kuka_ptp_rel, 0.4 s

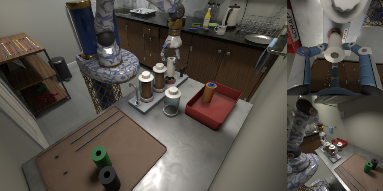R joints 23 30 65 114 -33 57 -100, 412 190 180, 0 0 -100, -92 39 0, 43, tips 0 -29 146, 26 15 146, -26 15 145. Torso joints 578. Base. Camera 818 -453 582, -53 52 -67, 73 69 -4

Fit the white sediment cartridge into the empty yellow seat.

PTP_REL {A1 -0.29, A2 0.25, A3 -0.27, A4 -0.03, A5 -0.25, A6 -0.15, A7 0.18}
GRIP(28.2)
